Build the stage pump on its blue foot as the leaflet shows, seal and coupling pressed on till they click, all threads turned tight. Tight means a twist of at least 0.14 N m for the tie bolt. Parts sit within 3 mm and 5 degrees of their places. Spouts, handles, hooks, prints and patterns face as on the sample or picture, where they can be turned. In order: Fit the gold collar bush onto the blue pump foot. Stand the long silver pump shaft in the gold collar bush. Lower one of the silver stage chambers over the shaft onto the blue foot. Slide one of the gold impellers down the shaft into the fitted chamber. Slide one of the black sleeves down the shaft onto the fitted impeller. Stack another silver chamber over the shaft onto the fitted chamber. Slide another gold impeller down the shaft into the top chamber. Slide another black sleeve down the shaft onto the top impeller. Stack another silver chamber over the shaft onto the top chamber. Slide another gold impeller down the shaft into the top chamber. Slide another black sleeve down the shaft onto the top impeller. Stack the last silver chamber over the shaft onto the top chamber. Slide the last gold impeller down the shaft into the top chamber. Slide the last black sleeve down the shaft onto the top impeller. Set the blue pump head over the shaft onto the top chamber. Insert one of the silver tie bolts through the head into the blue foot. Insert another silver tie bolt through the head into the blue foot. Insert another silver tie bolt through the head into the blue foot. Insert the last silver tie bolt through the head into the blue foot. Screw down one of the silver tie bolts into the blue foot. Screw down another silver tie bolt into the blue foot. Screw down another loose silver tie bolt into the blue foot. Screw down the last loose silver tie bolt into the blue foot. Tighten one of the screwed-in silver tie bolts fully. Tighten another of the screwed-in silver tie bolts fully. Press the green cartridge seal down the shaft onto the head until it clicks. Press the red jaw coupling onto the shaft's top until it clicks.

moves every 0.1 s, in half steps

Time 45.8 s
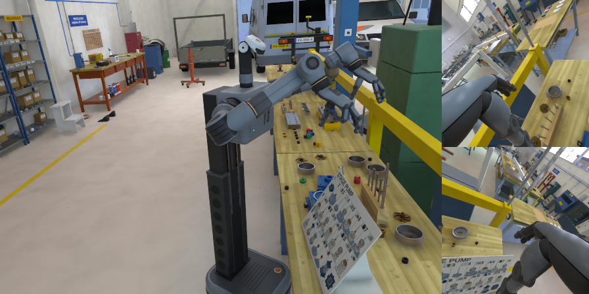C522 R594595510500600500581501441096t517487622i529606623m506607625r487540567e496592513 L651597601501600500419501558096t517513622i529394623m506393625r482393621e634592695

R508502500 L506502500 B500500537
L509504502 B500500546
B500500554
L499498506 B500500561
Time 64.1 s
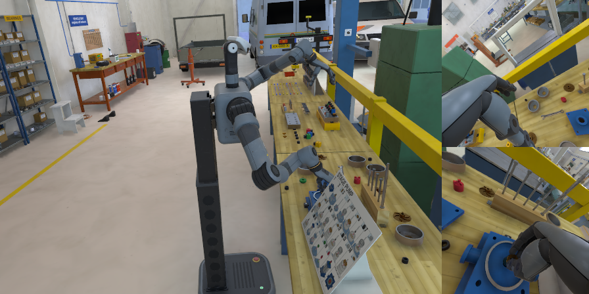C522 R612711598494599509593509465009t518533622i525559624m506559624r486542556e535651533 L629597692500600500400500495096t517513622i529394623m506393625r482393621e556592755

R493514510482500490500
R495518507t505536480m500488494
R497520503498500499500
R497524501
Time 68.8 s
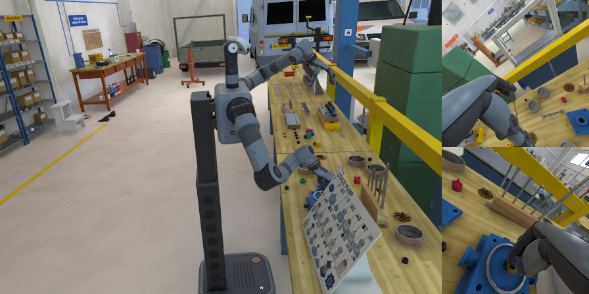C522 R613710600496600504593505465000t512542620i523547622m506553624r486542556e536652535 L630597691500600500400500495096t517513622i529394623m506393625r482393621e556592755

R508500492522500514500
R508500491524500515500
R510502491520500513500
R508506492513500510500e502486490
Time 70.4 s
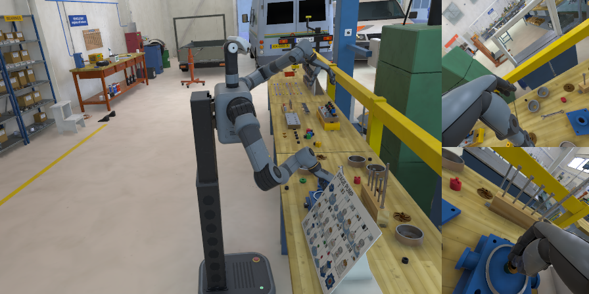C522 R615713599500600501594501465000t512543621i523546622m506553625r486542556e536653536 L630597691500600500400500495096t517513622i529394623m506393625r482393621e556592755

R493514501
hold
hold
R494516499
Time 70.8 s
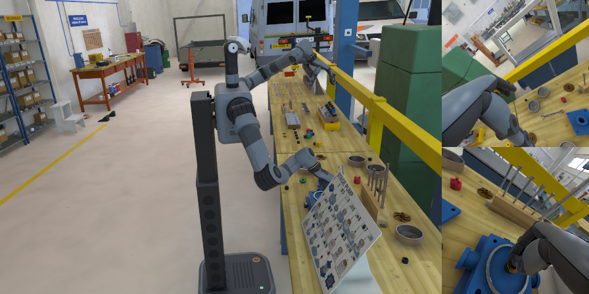C522 R615713599500600501594500465000t512543621i523546622m506554625r486542556e536653536 L630597691500600500400500495096t517513622i529394623m506393625r482393621e556592755

R494518499
R494522499
R494526499
R494526499
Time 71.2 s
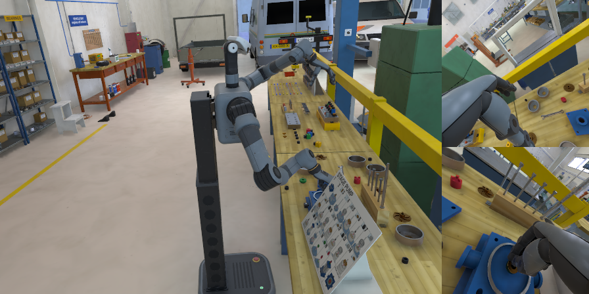C522 R615715599500600501594501465000t512543621i523546622m506554625r486542556e536654536 L630597691500600500400500495096t517513622i529394623m506393625r482393621e556592755

R494522499t510532482
R494514499t508521489i500495496m500488492r500500502
R493506501t505498500i501513503m500505498r500498506
R491496500t503480503i502522503m500515500r500499507e502496496
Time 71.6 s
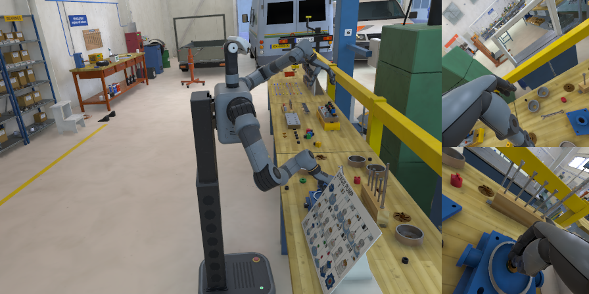C522 R614716599499600501594501465000t513544620i524550623m506557624r487541560e536654537 L630597691500600500400500495096t517513622i529394623m506393625r482393621e556592755

R491486500t502475503i502519502m500517500r500500507e501492492
R489474500t503475503i502517501m500514501r500499505
R486470503t503484501m500506500r500499504
R488472501t502497500m500501500r500499502
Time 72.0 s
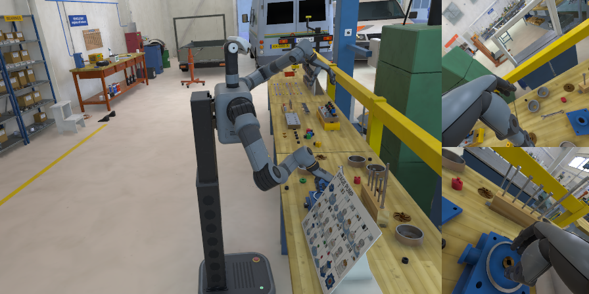C522 R612711599499600501594501465036t517519623i526571625m506572625r487540566e536652535 L630597691500600500400500495096t517513622i529394623m506393625r482393621e556592755

R492480499t500502500i500501500
hold
R498498499t500502500
hold
Rt500505500i499494500m500495500
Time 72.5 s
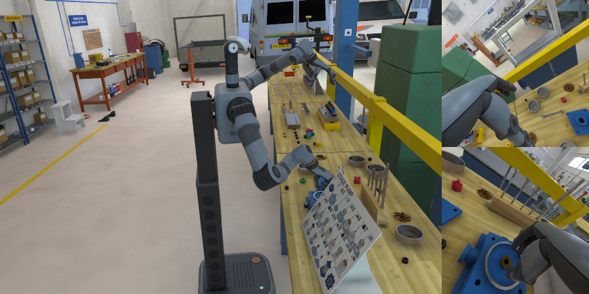C522 R611709599499600501594501465034t517521623i526571625m506572625r487540567e535652534 L630597691500600500400500495096t517513622i529394623m506393625r482393621e556592755

hold
Ri499494500m500495500
Rt500504500i499494500m500495500
Rt500504500i499494500m500495500
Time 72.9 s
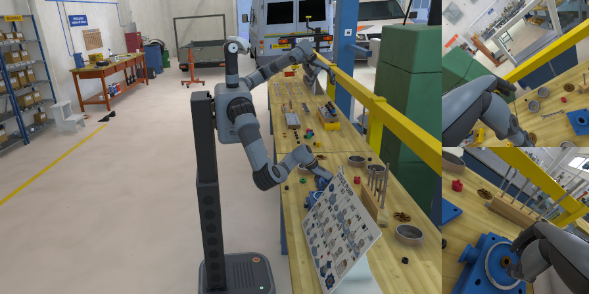C522 R611709599499600501594501465022t517526624i525564625m506566625r487540567e535652534 L630597691500600500400500495096t517513622i529394623m506393625r482393621e556592755

Rt500504500i499494500m500495500
Rt500504500i499493500m500495500
Rt500504500i499493500m500495500
Rt500505500i499493499m500495500
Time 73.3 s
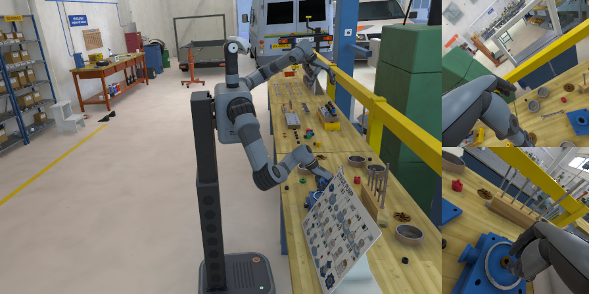C522 R611709599499600501594501465011t517531624i524556625m506560625r487540567e535652534 L630597691500600500400500495096t517513622i529394623m506393625r482393621e556592755

Rt500505500m500495500
Rt500505500m500495500
Rt500505500i500499500m500495500
Rt500505500m500496500
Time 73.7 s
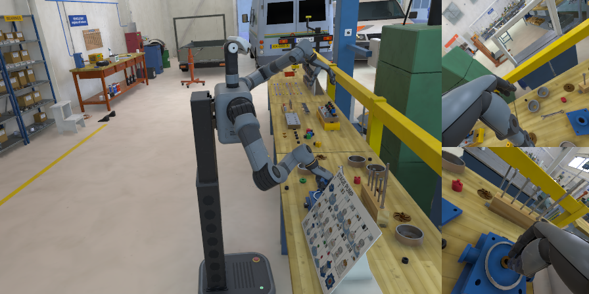C522 R611709599499600501594501465000t517537624i524552624m506554625r487540567e535652534 L630597691500600500400500495096t517513622i529394623m506393625r482393621e556592755

Rt500505500
Rt500504499i500498499m500498499
Rt502516494i499491497m500492496r500500498
Rt504529486i499484493m500486492r500500497
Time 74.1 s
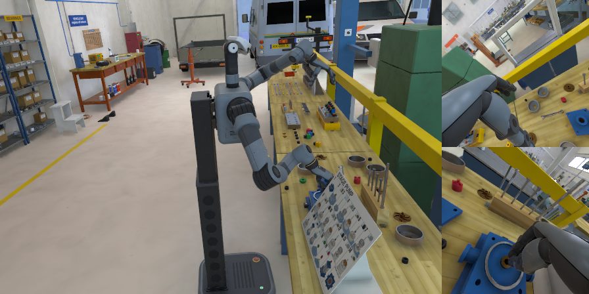C522 R611709599499600501594501465000t517541623i524552624m506550624r487540566e535652534 L630597691500600500400500495096t517513622i529394623m506393625r482393621e556592755

Rt503523490i499487495m500489494
Rt502514494i499491496m500495497r500500497
Rt501505498i500496499m500499500r500500497
Rt500499500i500499500m500502501r500500497
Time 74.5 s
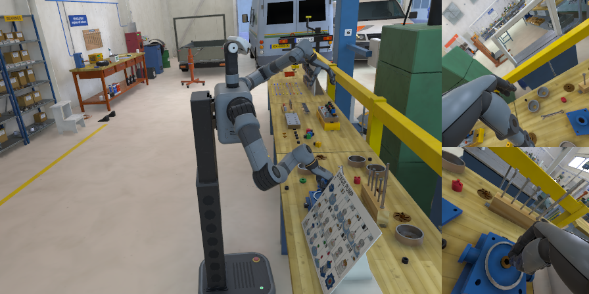C522 R611709599499600501594501465000t516542623i524552625m506549624r487540562e535652534 L630597691500600500400500495096t517513622i529394623m506393625r482393621e556592755

R500502500r500500497
R500504500t500501499i500499499r500501498
R500510500
R500516500r500501500
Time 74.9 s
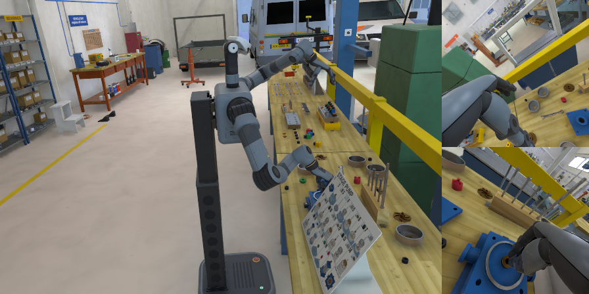C522 R611710599499600501594501465000t516541623i524552625m506550624r487541559e535652534 L630597691500600500400500495096t517513622i529394623m506393625r482393621e556592755

R500520500r500500501
R500522500
R500520500r500500501
R500518500
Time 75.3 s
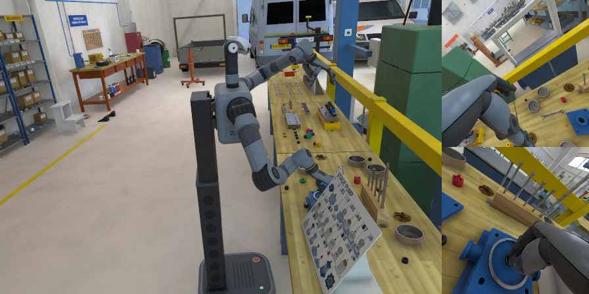C522 R611715599499600501594501465000t516541623i524552625m506550624r487541561e534653535 L630597691500600500400500495096t517513622i529394623m506393625r482393621e556592755

R500516500
R497516501i500499500
R497522501t502516494i499492497m500493496r500500501
R497526501t505530485i499484493m500487492r500500499
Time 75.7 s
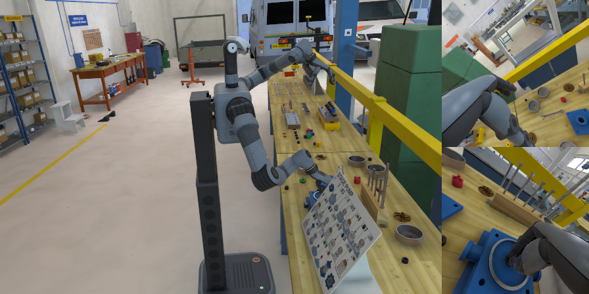C522 R612715599501600501594500465000t516542622i524550624m506548623r487541561e534654536 L629597691501600500400501495096t517513622i529394623m506393625r482393621e556592755

R496530498t507538478i498480490m500483489r500501498
Rt507536479e503502503
R494530499r500501497
hold
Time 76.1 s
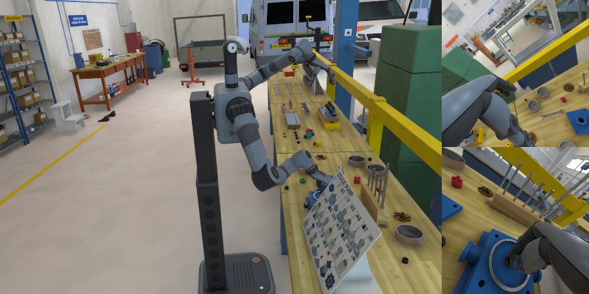C522 R612715599501600501594499465000t516544622i524549624m506547622r487542558e535653535 L629597691501600500400501495096t517513622i529394623m506393625r482393621e556592755

hold
R494526499
R494520499r500500499
R494510499
R496496500t507533480m500486490
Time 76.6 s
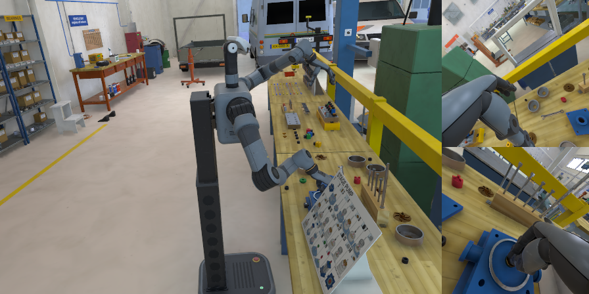C522 R612715599500600501594500465000t516545622i524550624m506547622r486542557e535653535 L629597691500600500400500495096t517513622i529394623m506393625r482393621e556592755

R496474500t505521489i499490495m500494495r500500502
R498452499t502497500i501509501m500511501r500498506
R497436492t501478503i501514500m500517502r500499507e507478484
R493430486t500476503i502517500m500521502e505472478
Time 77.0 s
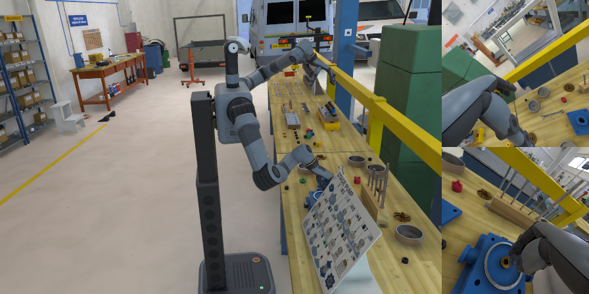C522 R611706599499600501594501465000t517541622i524557625m506556623r487541561e535651533 L630597691500600500400500495096t517513622i529394623m506393625r482393621e556592755

R491426476t500481502i501514500m500516502r500499505
R489428469t500492500
R490442474m500503500
R492462483r500500501
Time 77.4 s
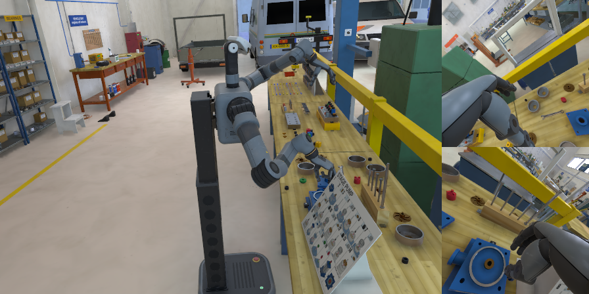C522 R609691593499600501594501465032t517523624i526571625m506571625r487540566e533644527 L630597691500600500400500495096t517513622i529394623m506393625r482393621e556592755

R497484492
R499496497
R500500500
hold
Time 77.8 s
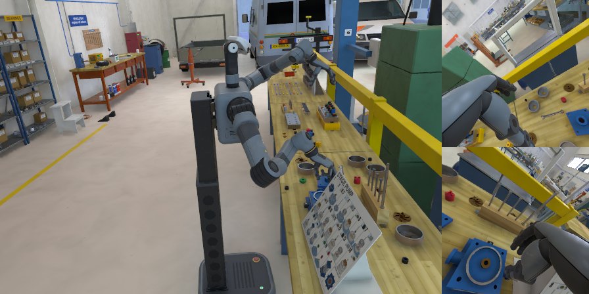C522 R609689592499600501594501465032t517522624i526571625m506571625r487540567e533643526 L630597691500600500400500495096t517513622i529394623m506393625r482393621e556592755

Rt500504500i500496500m500497500
R505492498500498500500t500505499i500497499m500498499
R511482494500492500500t501516496i499492498m500493498r500500498
R523464486501484498500t500502500i500498500m500499500r500500501
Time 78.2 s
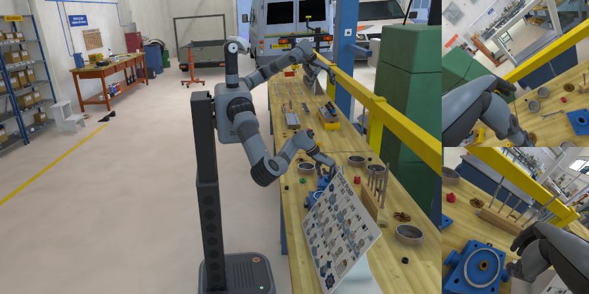C522 R610686591499600501595501469018t517531622i525566624m506567623r487540566e533642525 L630597691500600500400500495096t517513622i529394623m506393625r482393621e556592755

R535446480499476497500t501511498i500494499m500495499r500500499e508450473
R544432475499470497500t499494502i500502501m500501501r500500501e509438469
R550424471502468496500e507430470
R550420470502466496500
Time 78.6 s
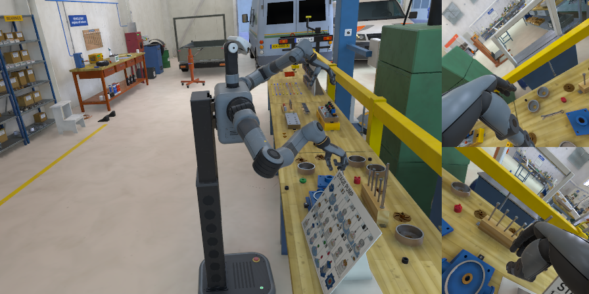C522 R620672586501600501600499490021t517529623i525566624m506567624r487540566e535630519 L630597691500600500400500495096t517513622i529394623m506393625r482393621e556592755

R552420470500464496500
R555424469500464496500
R556432466502466496500
R564446465502466496500
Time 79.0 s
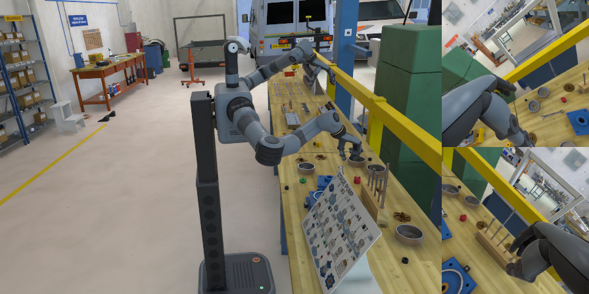C522 R632656579503600502599496517023t516527624i525567625m506567624r487540567e536616516 L630597691500600500400500495096t517513622i529394623m506393625r482393621e556592755

R570460459502466496500
R579474454500466496500
R583486451500466496500
R584492452500466496500
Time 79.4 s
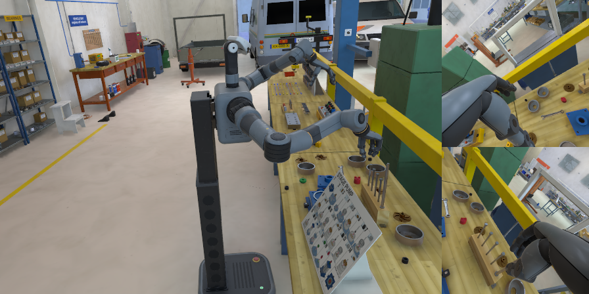C522 R649651569505600504591494541023t516527624i525567625m506567624r487540567e543614518 L630597691500600500400500495096t517513622i529394623m506393625r482393621e556592755

R584492452500466496500
R576494457499468497500
R564494463499474497500
R544496474499482497500
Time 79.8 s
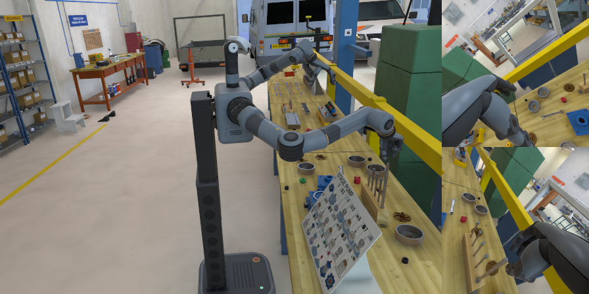C522 R665650561505600506580492560023t516527624i525567625m506567624r487540567e556617525 L630597691500600500400500495096t517513622i529394623m506393625r482393621e556592755

R527496483499488497500
R510498491
hold
hold
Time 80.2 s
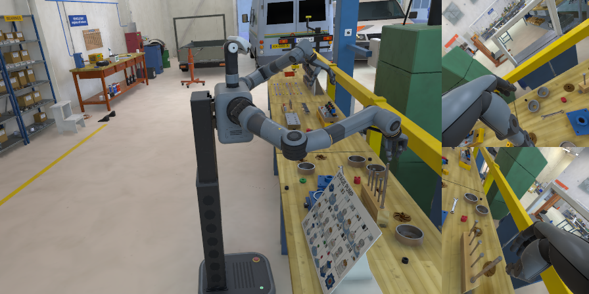C522 R667650559506600506577492563023t516527624i525567625m506567624r487540567e560617527 L630597691500600500400500495096t517513622i529394623m506393625r482393621e556592755

hold
R498506504
R497512507
R494524515
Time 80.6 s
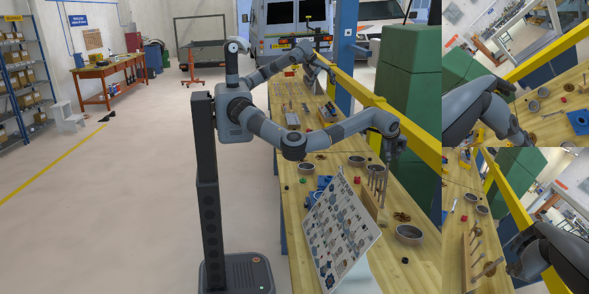C522 R667651560506600506577491563023t516527624i525567625m506567624r487540567e560618527 L630597691500600500400500495096t517513622i529394623m506393625r482393621e556592755

R490532518
R491534516
R494530508
R497528503
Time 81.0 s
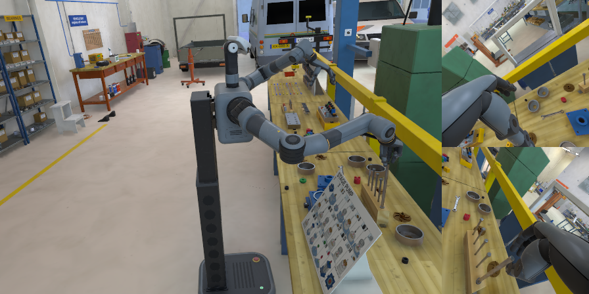C522 R665658563506600506577492563023t516527624i525567625m506567624r487540567e558621527 L630597691500600500400500495096t517513622i529394623m506393625r482393621e556592755

R499524502t500504500i500497500m500498500
R499520502t500506500i500495500m500496500
R500512500m500496500
R500504500t500505500i500495500m500496500
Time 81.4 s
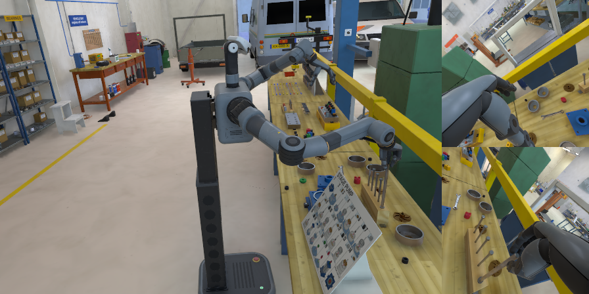C522 R665662563506600506577492563014t517532624i525562625m506563624r487540567e558622527 L630597691500600500400500495096t517513622i529394623m506393625r482393621e556592755

Rt500505500i500495500m500496500
Ri500495500m500496500
Rt500505500i500495500m500496500
Rt500505500i499495500m500495500
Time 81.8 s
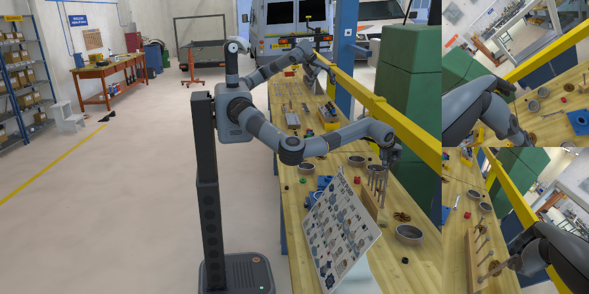C522 R665662563506600506577492563005t516536624i524558625m506559624r487540567e558622527 L630597691500600500400500495096t517513622i529394623m506393625r482393621e556592755

Rt501500500i500499500m500495500
Rt501504498i500497499m500499499
Rt502513495i500494497m500496497r500500498
R500498500t502518494i499492497m500496497r500500497
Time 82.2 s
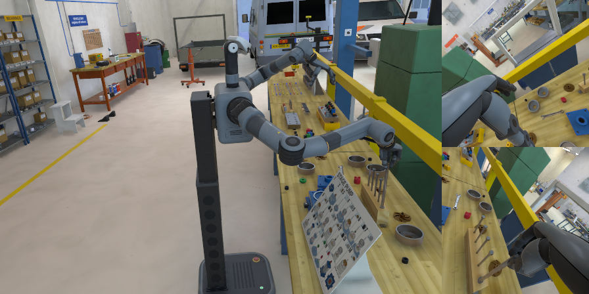C522 R665662563506600506577492563003t517538623i524556625m506558624r487540566e558622527 L630597691500600500400500495096t517513622i529394623m506393625r482393621e556592755

R500490500m500495497
R500478500t501515495m500494497r500500497
R500464500t502516494i499491497m500493497r500500497
R497450501t502517493i499489496m500491496
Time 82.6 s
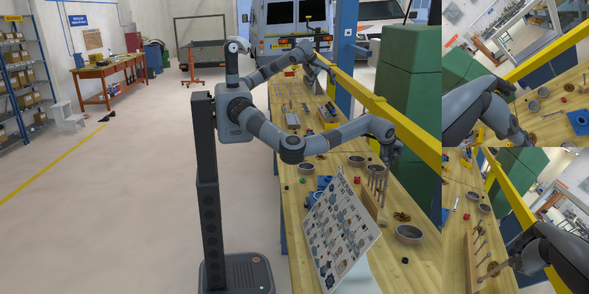C522 R665657563506600506577492563001t516539623i524556625m506558624r487540562e558621527 L630597691500600500400500495096t517513622i529394623m506393625r482393621e556592755

R497442501t502519493r500500497
R500438500
R500446500r500500497
R500460500r500501498
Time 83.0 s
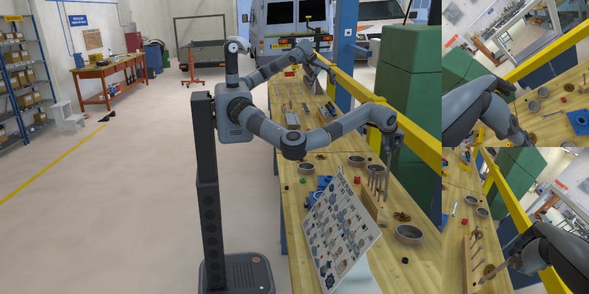C522 R665645563506600506577492563001t516539623i524556625m506558624r487540559e559617527 L630597691500600500400500495096t517513622i529394623m506393625r482393621e556592755

R497478501
R498490499
Rt503519492r500501499
R500498500
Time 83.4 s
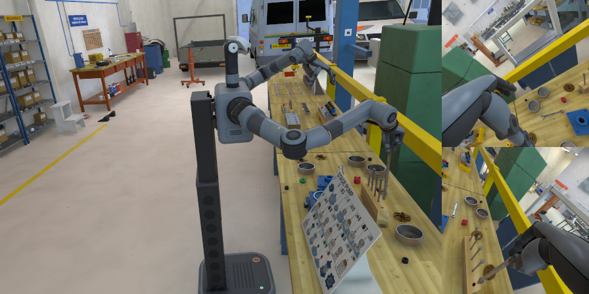C522 R665644563506600506577492563001t516539623i524556625m506558624r487542558e560616527 L630597691500600500400500495096t517513622i529394623m506393625r482393621e556592755

hold
R497498503498498499500
R490500507498496499500
R478500515500492500500
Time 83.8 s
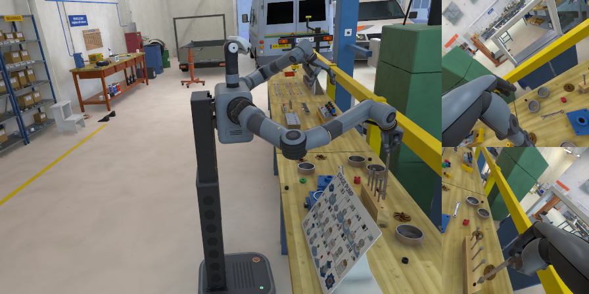C522 R664644564506600505576492564001t516539623i524556625m506558624r487542557e559616526 L630597691500600500400500495096t517513622i529394623m506393625r482393621e556592755

R461500524500484500500
R443502536500476500500
R429506547502470501500e468494479
R418506553502466501500e464492478
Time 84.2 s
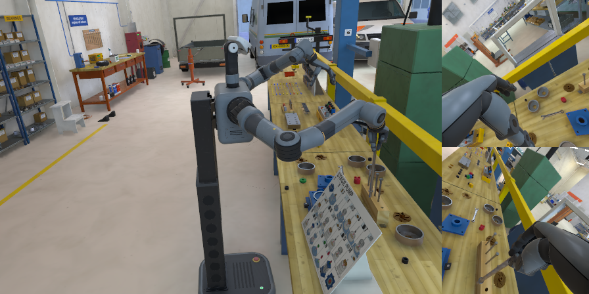C522 R651645572505600507563491577001t516539623i524556625m506558624r487542557e554616523 L630597691500600500400500495096t517513622i529394623m506393625r482393621e556592755

R414506556500464500500e464500482
R412508557499464502500e469504486
R412508557501464503500e473500488
R412508557501462503500e474500489
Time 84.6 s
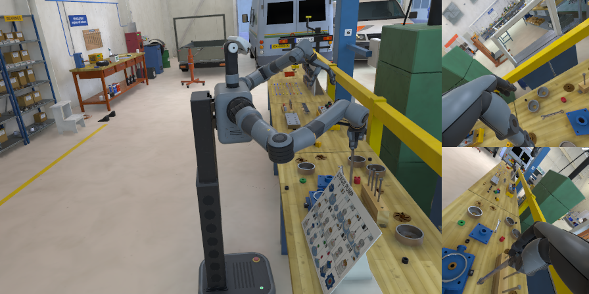C522 R633647585503600508540492591001t516539623i524556625m506558624r487542557e546616519 L630597691500600500400500495096t517513622i529394623m506393625r482393621e556592755

R412508556502462501500
R416510553502464501500
R427510547501470503500
R442510538501476503500
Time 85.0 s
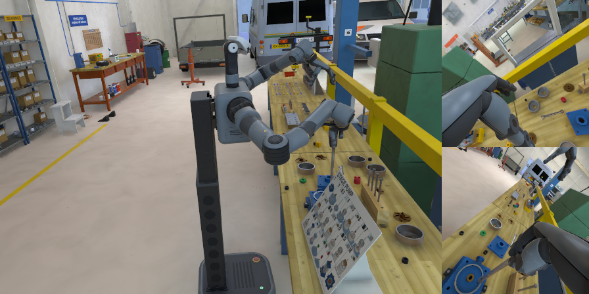C522 R616649595501600509517491598001t516539623i524556625m506558624r487542557e542616518 L630597691500600500400500495096t517513622i529394623m506393625r482393621e556592755

R458514525502482501500
R474514515502488501500
R489512506
R497508503
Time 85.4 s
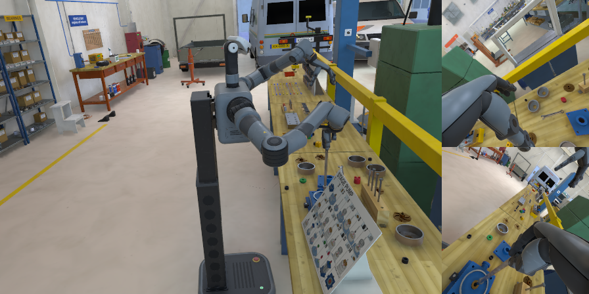C522 R611652598500600510510491599001t516540623i524556625m506558624r487542557e541618518 L630597691500600500400500495096t517513622i529394623m506393625r482393621e556592755

R500506500
hold
R498500499
hold
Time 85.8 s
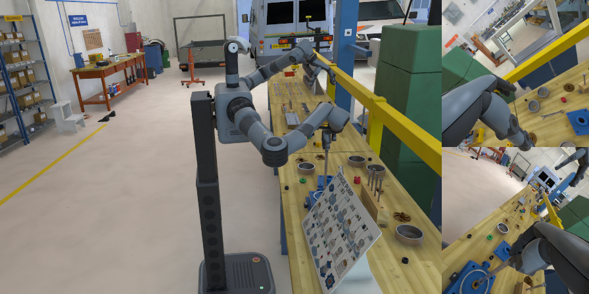C522 R611653598500600510510490599001t516540623i524556625m506558624r487542557e541618518 L630597691500600500400500495096t517513622i529394623m506393625r482393621e556592755

hold
R500498500
hold
R500500500
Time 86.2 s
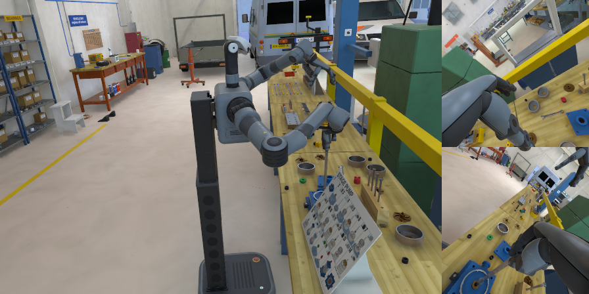C522 R611653598500600510510491599001t516540623i524556625m506558624r487542557e541618518 L630597691500600500400500495096t517513622i529394623m506393625r482393621e556592755

R500504500
R500506500
R500508500502500501500
R500510500
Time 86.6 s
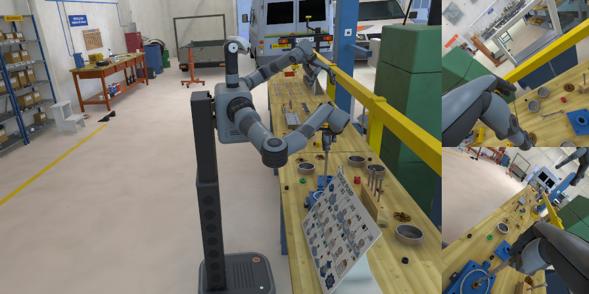C522 R611655598499599510510490599001t516540623i524556625m506558624r487542557e541619518 L630597691500600500400500495096t517513622i529394623m506393625r482393621e556592755

R500510500t503518493r500501499
R500510500499500502500
R500510500
R499510502500500500500
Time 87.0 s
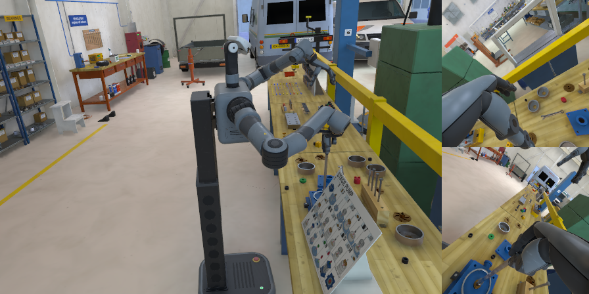C522 R611657598498599510510490599001t516539623i524556625m506558624r486543556e541620518 L630597691500600500400500495096t517513622i529394623m506393625r482393621e556592755

R500510500
R500508500
R500506500
hold
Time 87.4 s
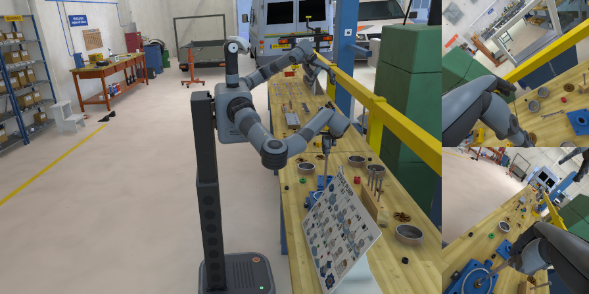C522 R612659598499599510510490599001t516539623i524556625m506558624r486543556e540621518 L630597691500600500400500495096t517513622i529394623m506393625r482393621e556592755

R500502500
hold
hold
hold
R497502501
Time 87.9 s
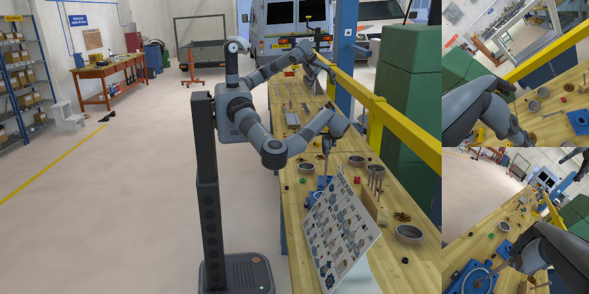C522 R612660598499599510510490599001t516539623i524556625m506558624r486543556e540621518 L630597691500600500400500495096t517513622i529394623m506393625r482393621e556592755

R497506501
R500514500
R500520500i499489495m500490495
R500520500
